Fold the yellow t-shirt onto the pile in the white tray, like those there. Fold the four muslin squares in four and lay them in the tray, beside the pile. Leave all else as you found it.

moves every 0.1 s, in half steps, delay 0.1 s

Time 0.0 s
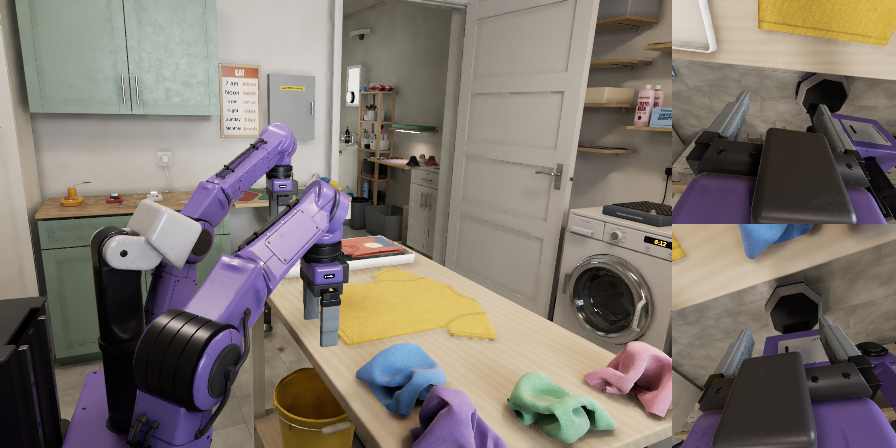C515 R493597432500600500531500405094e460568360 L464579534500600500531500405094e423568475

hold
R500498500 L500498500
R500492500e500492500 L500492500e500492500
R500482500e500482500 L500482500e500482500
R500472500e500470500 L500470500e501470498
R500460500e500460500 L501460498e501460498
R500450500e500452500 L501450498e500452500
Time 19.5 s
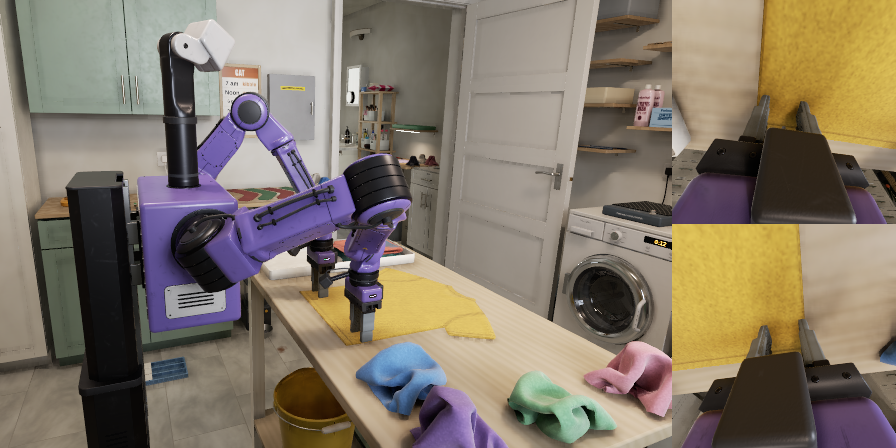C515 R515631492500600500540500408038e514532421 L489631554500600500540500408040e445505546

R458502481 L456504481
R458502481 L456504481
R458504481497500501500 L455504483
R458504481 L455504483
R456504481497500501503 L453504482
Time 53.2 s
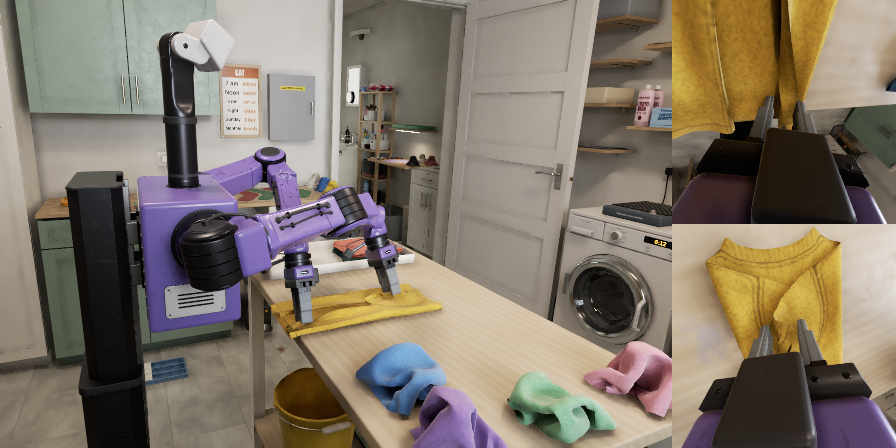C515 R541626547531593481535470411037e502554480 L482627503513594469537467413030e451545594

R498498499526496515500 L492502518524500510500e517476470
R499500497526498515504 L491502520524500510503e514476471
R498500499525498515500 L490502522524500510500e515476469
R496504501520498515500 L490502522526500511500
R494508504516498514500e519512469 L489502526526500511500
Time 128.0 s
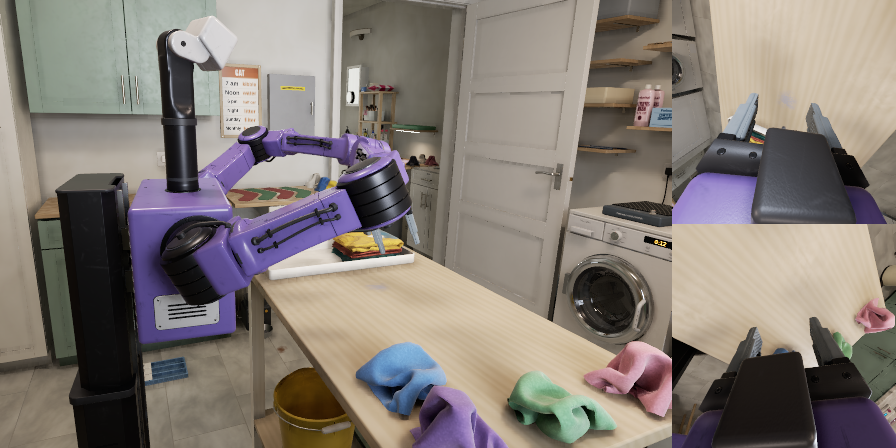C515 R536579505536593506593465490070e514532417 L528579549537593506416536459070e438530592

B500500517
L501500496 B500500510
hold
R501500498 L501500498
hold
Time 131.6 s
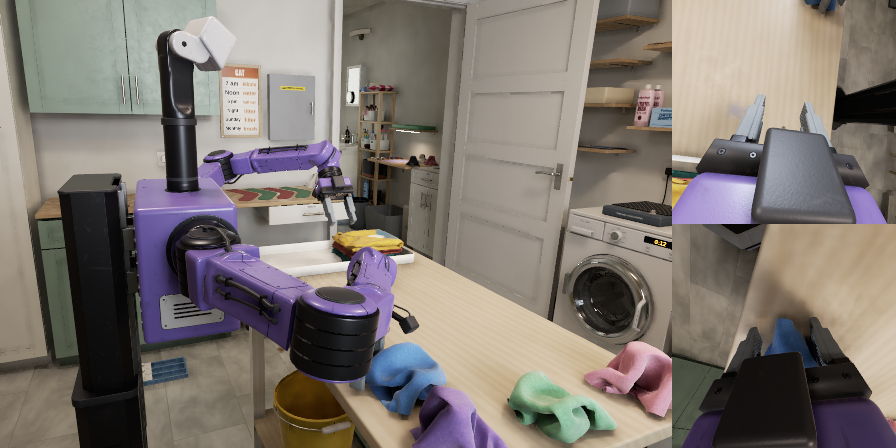C515 R516630449500600500549500587070e498564367 L505579555526577441408500460052e411549606

hold
R500500500498500499480
hold
hold
hold
hold
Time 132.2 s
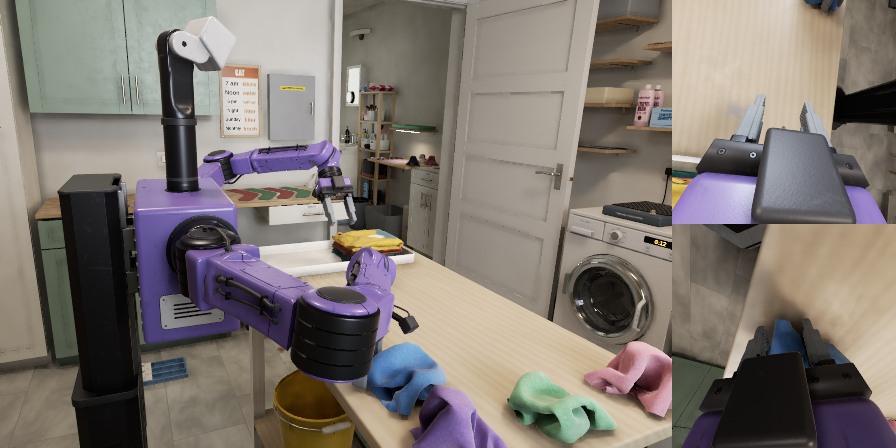C515 R516630449500600500549500587050e499564367 L505579555526577441408500460052e411549606

R501500498500500500480
hold
hold
R500500500
R500500500500500500490
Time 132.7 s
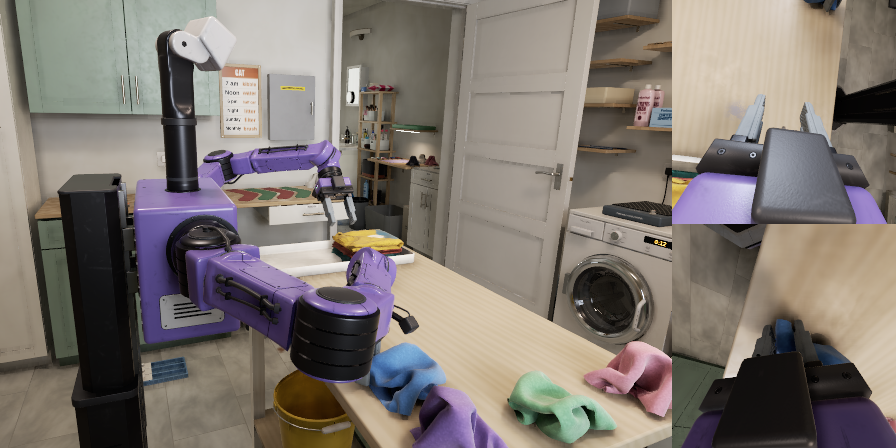C515 R516630448500600500549500587030e499564367 L505579555526577441408500460052e411549606

R500500500500500500490
R500500500500500500494
hold
hold
hold
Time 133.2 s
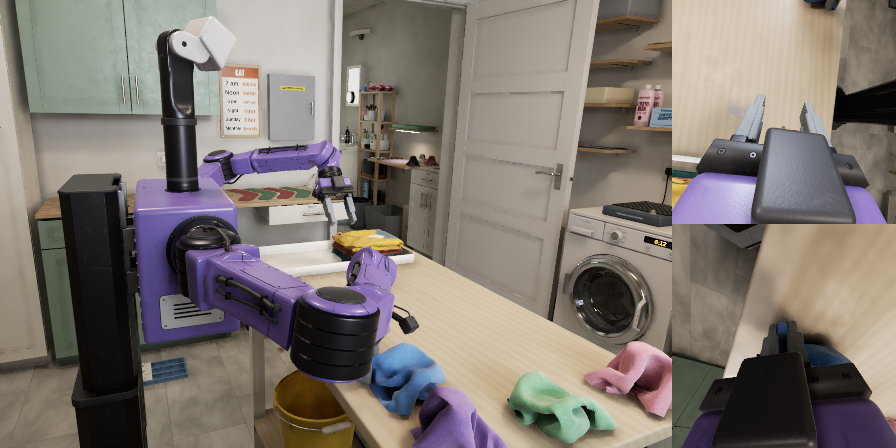C515 R516630448500600500549500587014e499564367 L505579555526577441408500460052e411549606

R500500500500500500493
R500500500500500500493
hold
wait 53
R500482500
R501462503502502501500e499496497
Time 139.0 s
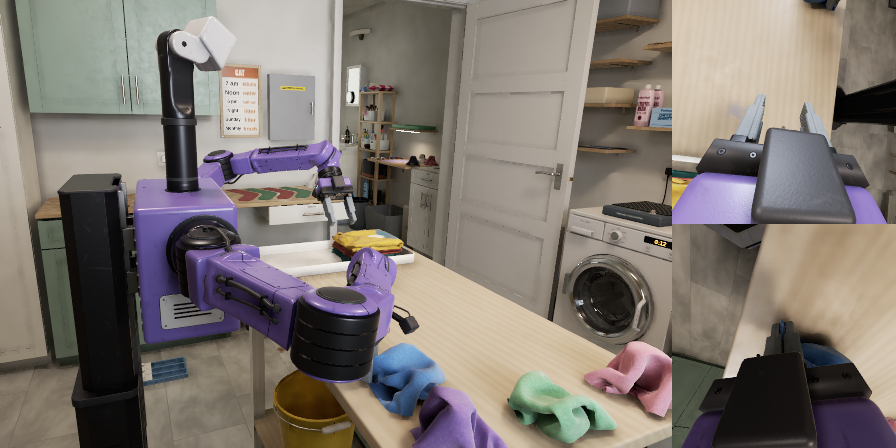C515 R516630448500600500549500587007e499564367 L505579555526577441408500460052e411549606

R505432504502504501500e498490499
R506408506502506501500
R509392510501508498500
R510386514504510495500
R512386519504514493500
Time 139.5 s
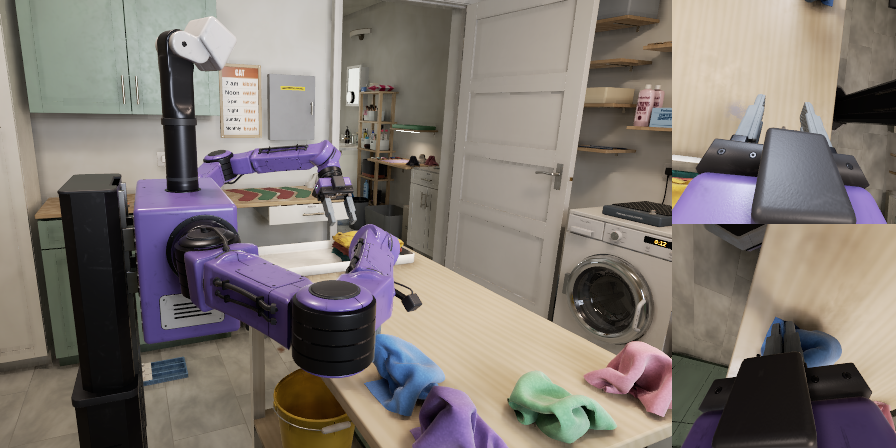C515 R517615449501600501553499585007e499560367 L505579555526577441408500460052e411549606

R514388526505516491500
R517390531505518491500
R519390536505516491500
R519390538505516491500e526456536
R521390539505516491500
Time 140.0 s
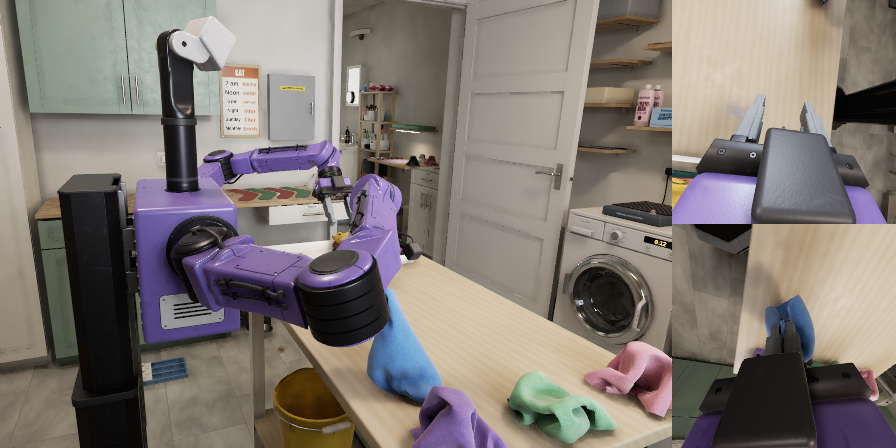C515 R520592455507600504561492579007e502551372 L505579555526577441408500460052e411549606

R520392541505516491500
R521394543507516492500
R520394547508518490500
R521396550508520488500
R520398553510522489500e510442552
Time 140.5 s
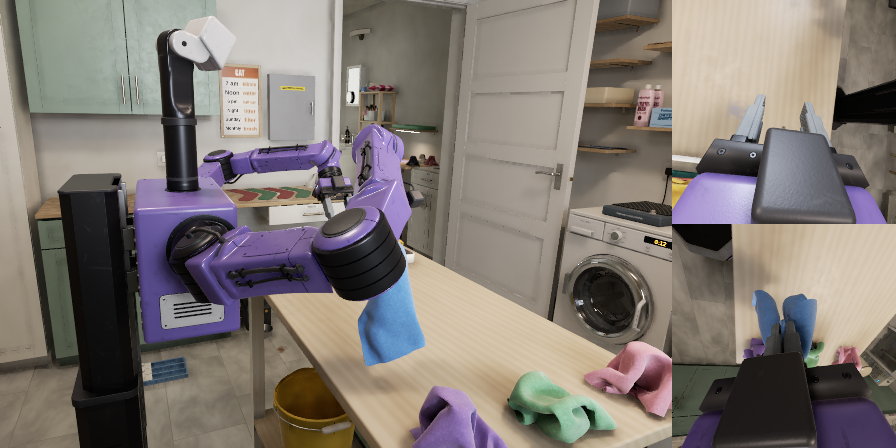C515 R524573462513599507568486572007e506542379 L505579555526577441408500460052e411549606

R519400555511524487500e506444555
R520402560513524487500e506446557
R518406563513524486500
R517416563513524487500
R513430560513522487500
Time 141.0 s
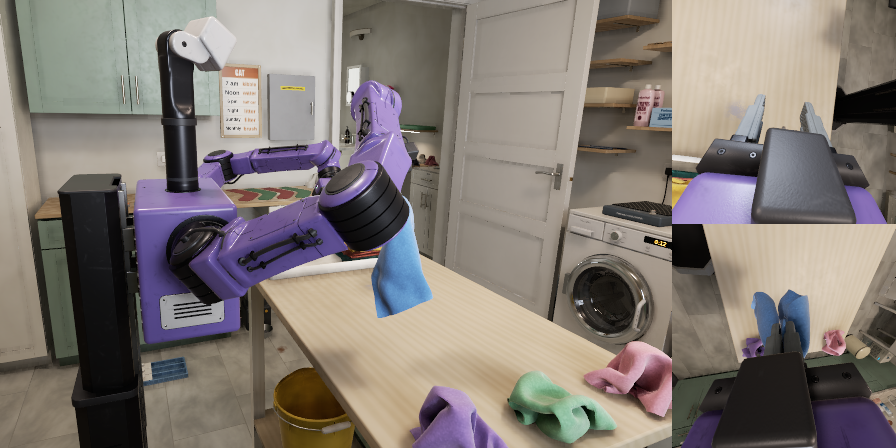C515 R529551475524596511578474557007e507528393 L505579555526577441408500460052e411549606

R512446551510518489500
R510462539509514492500
R506476525506510494500
hold
hold
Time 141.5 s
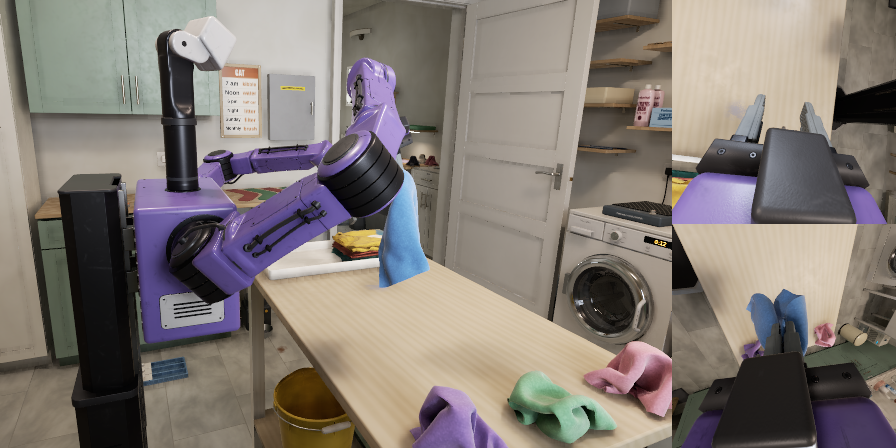C515 R531542484530594514582467547007e506523399 L505579555526577441408500460052e411549606

hold
hold
hold
hold
hold
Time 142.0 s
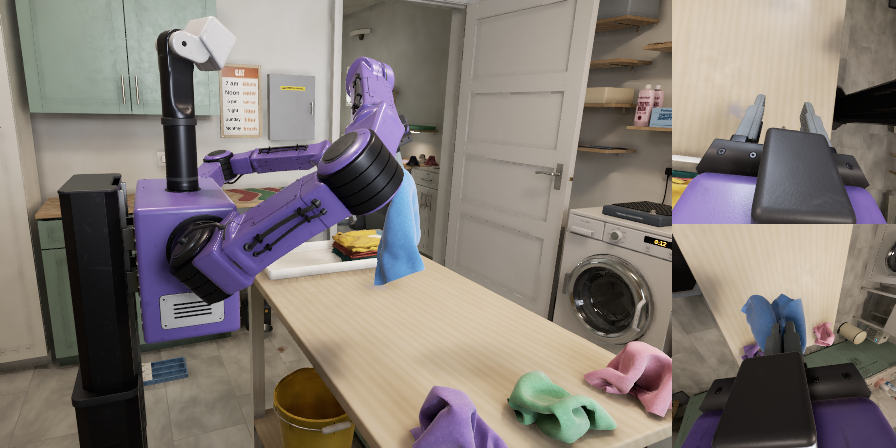C515 R531541484532594514582466545007e506523399 L505579555526577441408500460052e411549606

hold
hold
hold
hold
hold
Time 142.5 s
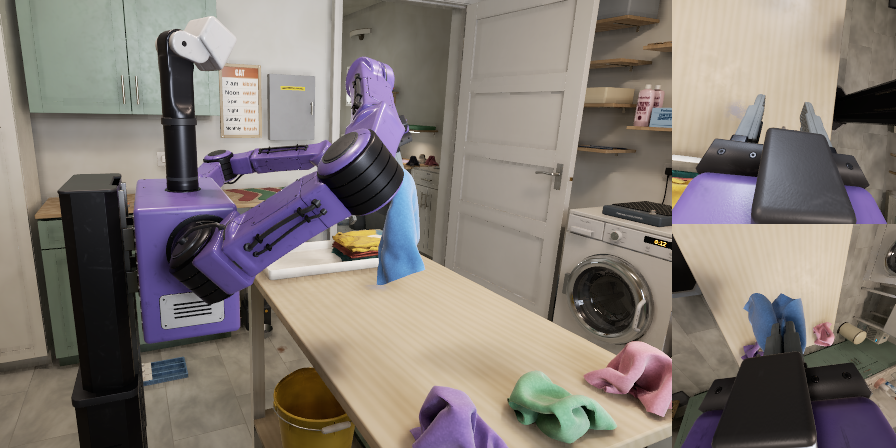C515 R531541484532594514582466545007e506523399 L505579555526577441408500460052e411549606

hold
hold
hold
hold
hold
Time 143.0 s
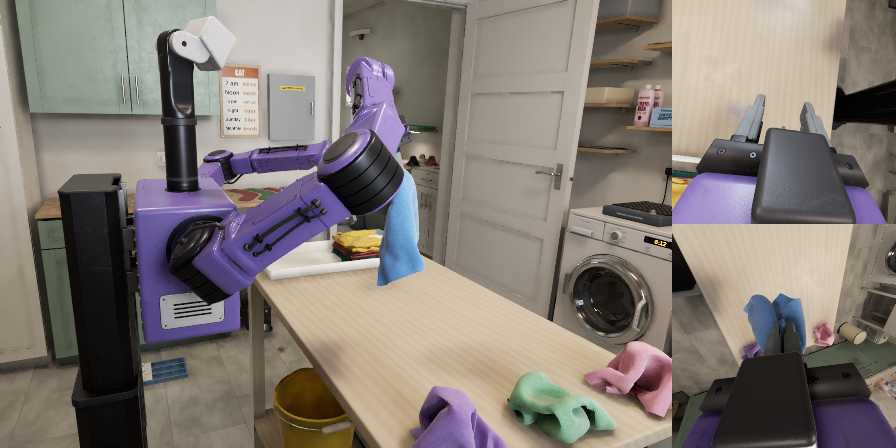C515 R531541484532594514582466545007e506523399 L505579555526577441408500460052e411549606

hold
hold
hold
hold
hold
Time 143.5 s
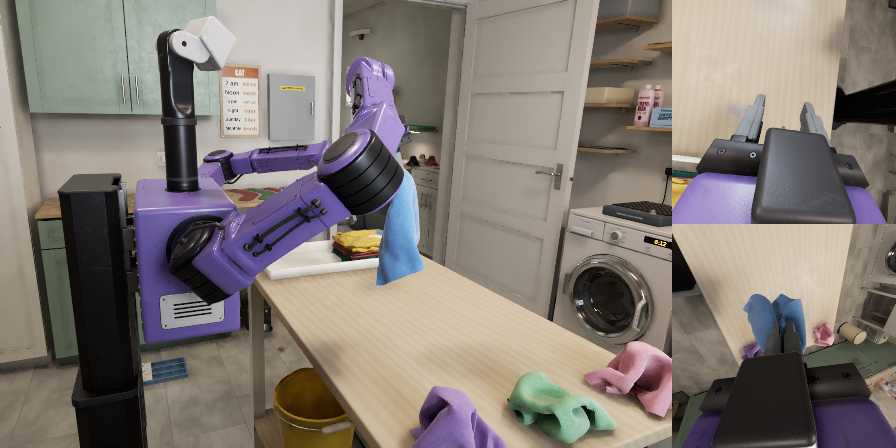C515 R531541484532594514582466545007e506523399 L505579555526577441408500460052e411549606

hold
L506496489492500497500
L512494479486500493505
L519490462476500490500
L525486452467500486504
L530484445462500483500
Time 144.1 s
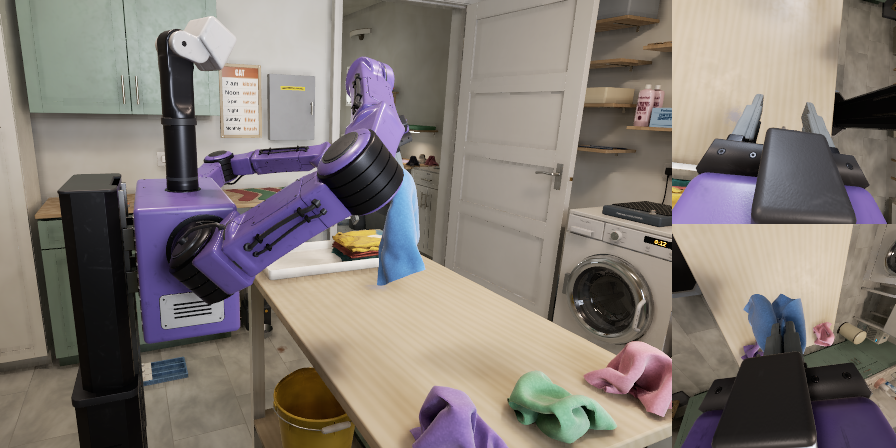C515 R531541484532594514582466545007e506523399 L507578552528572437408500460057e411549607

L533482441460500482504e511530504
L533482440460500482500e518530502
L533482440460500482503
L530484445462500483500
L527484452467500485500
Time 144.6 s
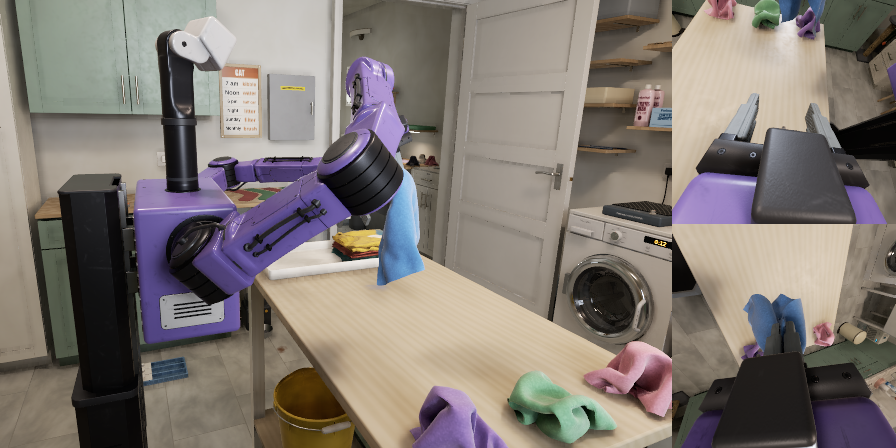C515 R531541484532594514582466545007e506523399 L513575541534550420408500460068e414554607

L521488463472498488500
L516490472480498491500
hold
L503496491492500497503
L501498496496500499503
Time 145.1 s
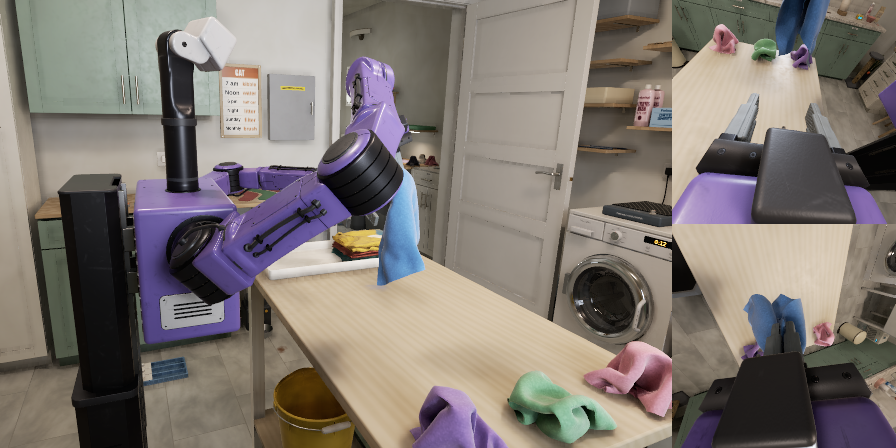C515 R531541484532594514582466545007e506523399 L517573533538532413408500460068e417558607

hold
L500500500
hold
hold
hold
L499506485496500499497
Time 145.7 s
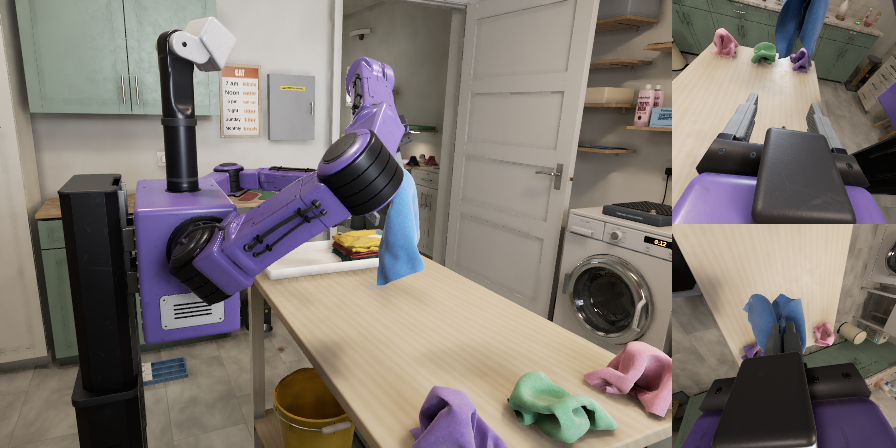C515 R531541484532594514582466545007e506523399 L518572533538530413408500460071e417558607

L498512468493500496494
L497522440486500493500
L496528420480500491497
L495534410476500490500
L495536405474500489496
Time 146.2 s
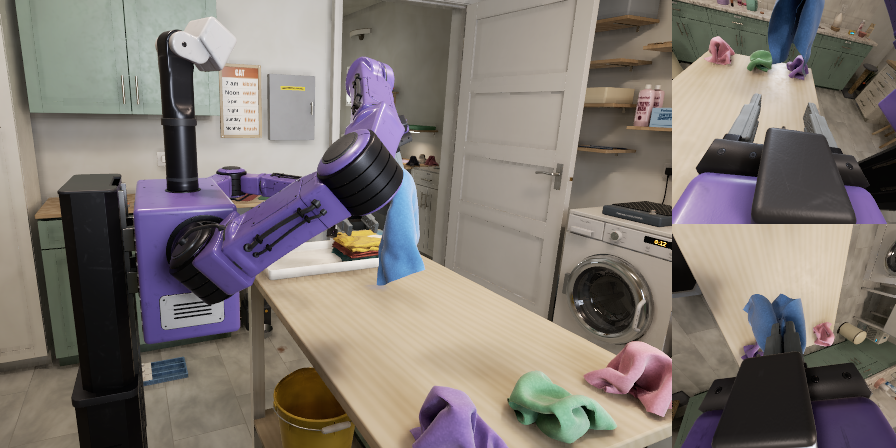C515 R531541484532594514582466545007e506523399 L517577522539520410408500460062e420562607

L495536403473500486500
L495536403471500486495
L497536404467500485500
L498534406463500485497
L501530410461500484500
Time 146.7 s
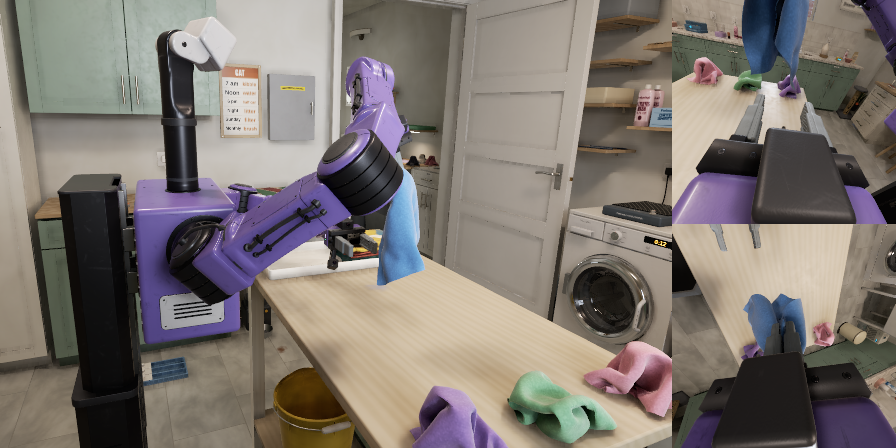C515 R531541484532594514582466545007e506523399 L517583504539500408408501461050e426574604

L506524415460500482500
L508520422458498481500
L511516425458498481500
L516510427463498485500
L523502427470498488500
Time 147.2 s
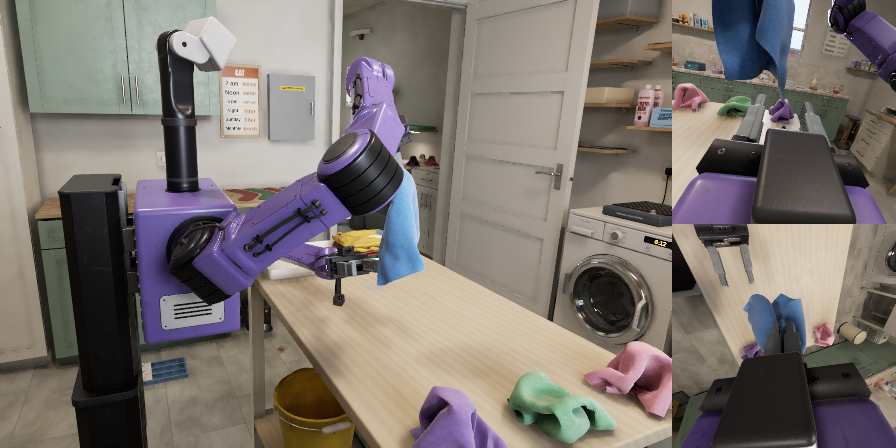C515 R531541484532594514582466545007e506523399 L518588486537468413408501461050e434605588

L526490431481498494500
L525480434
L520474448496500499500
L516476461
L510482476
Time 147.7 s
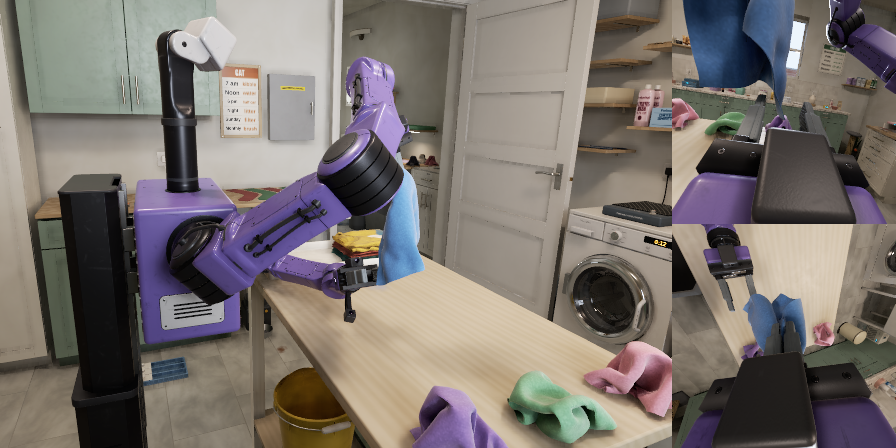C515 R531541484532594514582466545007e506523399 L522585475536459416408500460050e440611577

hold
hold
hold
hold
L500500500500500500480
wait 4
